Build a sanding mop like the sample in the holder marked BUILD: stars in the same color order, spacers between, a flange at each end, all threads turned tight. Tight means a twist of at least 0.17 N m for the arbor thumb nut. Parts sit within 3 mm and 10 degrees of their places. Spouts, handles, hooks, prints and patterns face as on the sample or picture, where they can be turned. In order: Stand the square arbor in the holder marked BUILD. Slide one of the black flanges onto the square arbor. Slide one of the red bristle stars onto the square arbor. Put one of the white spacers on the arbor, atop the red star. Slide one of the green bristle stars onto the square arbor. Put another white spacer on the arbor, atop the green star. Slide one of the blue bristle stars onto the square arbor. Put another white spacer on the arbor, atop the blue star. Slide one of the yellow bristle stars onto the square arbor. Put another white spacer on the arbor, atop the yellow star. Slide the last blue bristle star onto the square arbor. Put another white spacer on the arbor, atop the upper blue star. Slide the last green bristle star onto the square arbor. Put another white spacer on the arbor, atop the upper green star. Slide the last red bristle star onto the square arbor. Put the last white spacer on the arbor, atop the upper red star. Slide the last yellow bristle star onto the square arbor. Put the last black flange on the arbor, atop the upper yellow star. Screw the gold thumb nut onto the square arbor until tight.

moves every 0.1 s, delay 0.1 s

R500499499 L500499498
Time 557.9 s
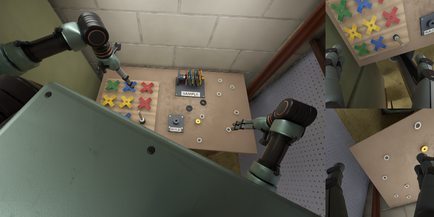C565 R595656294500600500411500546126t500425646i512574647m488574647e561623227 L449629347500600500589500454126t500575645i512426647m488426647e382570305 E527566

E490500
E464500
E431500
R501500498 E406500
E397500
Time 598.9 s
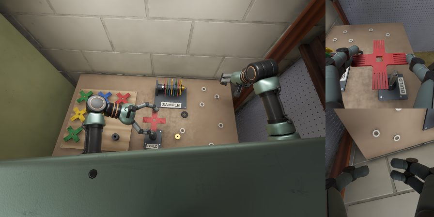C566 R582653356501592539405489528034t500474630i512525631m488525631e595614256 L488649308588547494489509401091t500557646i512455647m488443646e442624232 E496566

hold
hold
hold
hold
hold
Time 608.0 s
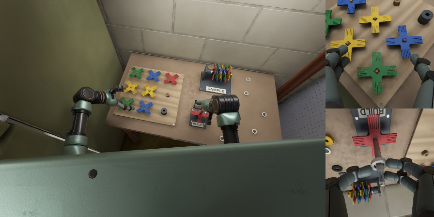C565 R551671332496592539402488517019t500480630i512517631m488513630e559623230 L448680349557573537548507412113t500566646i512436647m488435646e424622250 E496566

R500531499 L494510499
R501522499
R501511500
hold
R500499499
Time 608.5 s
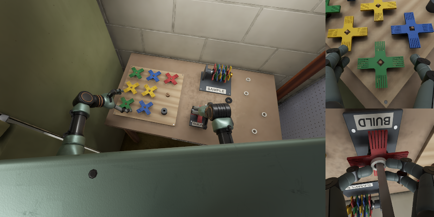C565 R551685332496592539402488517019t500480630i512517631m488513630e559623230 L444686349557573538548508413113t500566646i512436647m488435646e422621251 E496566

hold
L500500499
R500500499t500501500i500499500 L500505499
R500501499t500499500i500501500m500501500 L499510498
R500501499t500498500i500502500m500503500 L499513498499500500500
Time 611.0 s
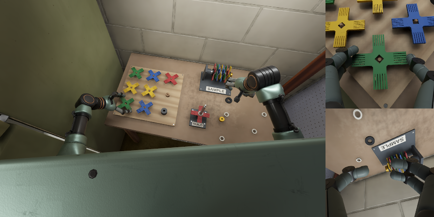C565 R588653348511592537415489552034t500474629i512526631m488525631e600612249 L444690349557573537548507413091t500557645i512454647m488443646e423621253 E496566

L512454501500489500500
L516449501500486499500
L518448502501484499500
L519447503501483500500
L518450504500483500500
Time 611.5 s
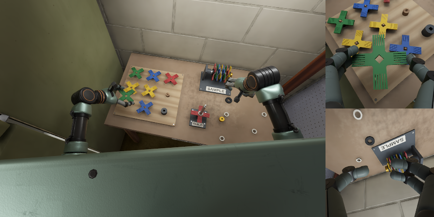C565 R588653348511592537415489552034t500474629i512526631m488525631e600612249 L450667350548573548565507424091t500557645i512454647m488443646e428623243 E496566

L513460503500487500500
L508474501500492500500
L503487500500496499500
hold
L499499499
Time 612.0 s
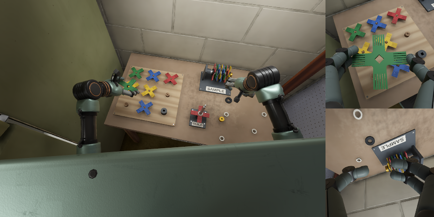C565 R588653348511592537415489552034t500474629i512526631m488525631e599612249 L456650352537573557579507439091t500557645i512454647m488443646e440624241 E496566

hold
B500499499
B498494491
B494485477
B490473461
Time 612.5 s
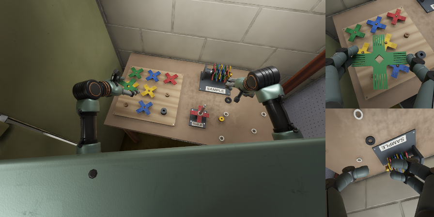C566 R588653348511592537415489552034t500474629i512526631m488525631e601612249 L457650352538573557579506439091t500557645i512454647m488443646e441624241 E496566

B487463448
B484456437
B482454432
B481454431
B482455433
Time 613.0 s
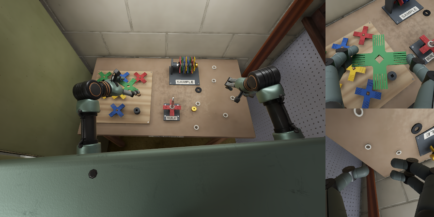C566 R588653347511592537415489552034t500474629i512526631m488525631e599612248 L456649351538573557579506439091t500557645i512454647m488443646e439624240 E496566

B484460440
B487467450
B491477464
B496487481
hold
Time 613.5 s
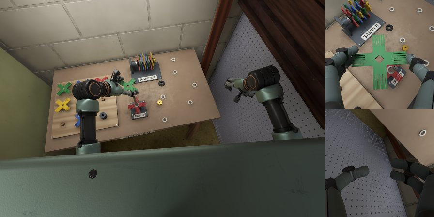C565 R587653348510592538415488552034t500474629i512526631m488525631e598612250 L455649352537573557579507439091t500557645i512454647m488443646e438624241 E496566

hold
hold
hold
hold
hold
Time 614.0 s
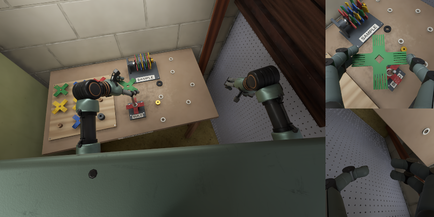C566 R588653348511592537415489552034t500474629i512526631m488525631e601612249 L457650352538573557579506439091t500557645i512454647m488443646e441624241 E496566

hold
hold
hold
hold
L501501492
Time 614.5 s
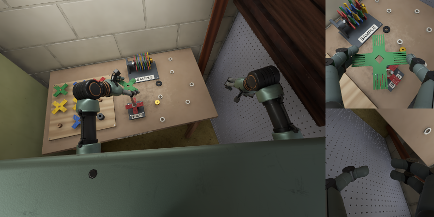C565 R588653348511592537415489552034t500474629i512526631m488525631e600612249 L456650352538573557579506439091t500557645i512454647m488443646e440624241 E496566

L503504485
L504510479
L504514477
L503517484
L501518494
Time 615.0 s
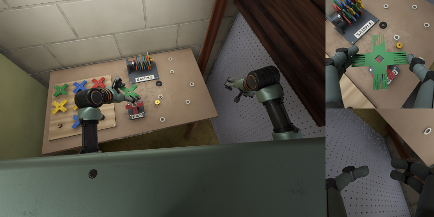C565 R588653348511592537415489552034t500474629i512526631m488525631e600612249 L458654344538573557579506439091t500557645i512454647m488443646e442624233 E496566

L499519499
L499520500
L499524499
L500529498
L499533498
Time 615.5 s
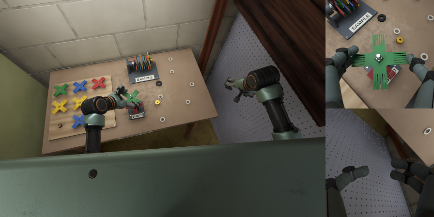C565 R588653348511592537415489552034t500474629i512526631m488525631e600612249 L458665343538573557579506439091t500557645i512454647m488443646e442624230 E496566

L500535499
L500528499
L500518499
L499508499
L499502499
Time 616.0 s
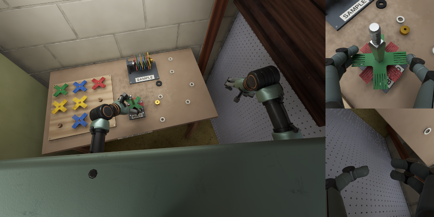C565 R588653348511592537415489552034t500474629i512526631m488525631e600612249 L458681343538573557579506439091t500557645i512454647m488443646e442624231 E496566

hold
hold
L499500499t500496501m500506501
L499501499t500501500m500500501
Lt500502500i500498500m500498500
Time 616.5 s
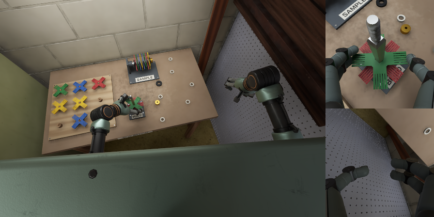C565 R588653348511592537415489552034t500474629i512526631m488525631e600612249 L458682343538573557579506439092t500558646i512454647m488443646e441624232 E496566

L500498499t500503500i500497500m500497500
L500492499501500500500t500503500i500495500m500497500
L501483500502501500500t500507500i500487500m500493500
L506472501505504497500i500484500m500493500
L511464503508508494500m500497500
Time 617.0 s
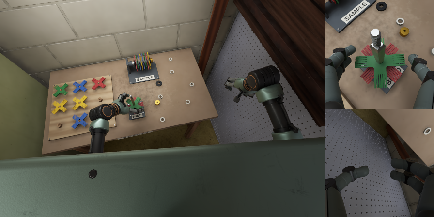C565 R588653348511592537415489552034t500474629i512526631m488525631e600612249 L459677343539572558578508438105t500564646i512446647m488437647e442624231 E496566

L513461505510511492500t500501500i500493499
L514459506511512492500
L513460506510511491500
L513461505509510491500
L510471504507508493500
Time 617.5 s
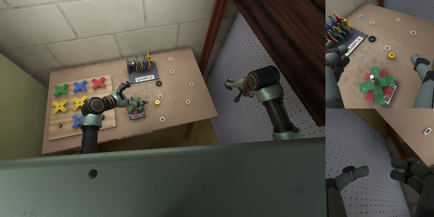C565 R588653348511592537415489552034t500474629i512526631m488525631e600612249 L467656347559554560567509426113t500566645i512436647m488435647e438624232 E496566

L507481502505506495500
L503491500
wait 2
L499499499
hold
B500507505
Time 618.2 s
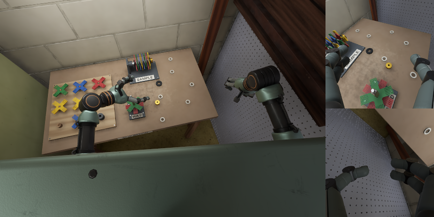C565 R588653348511592537415489552034t500474629i512526631m488525631e600612249 L469649347566547558562510422113t500566645i512436647m488435647e436624234 E496566

B500519514
B499534523
B498546531
B498555538
B498561543
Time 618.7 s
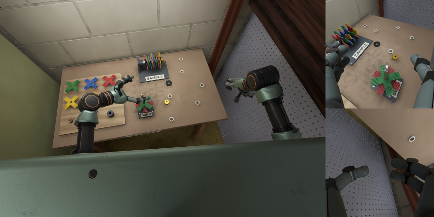C566 R586653347510592537415488552034t500474629i512526631m488525631e596612249 L468649347566548559562510422113t500566645i512436647m488435647e432624233 E496566

B498563544
B497561543
B497555540
B498548535
B499538527
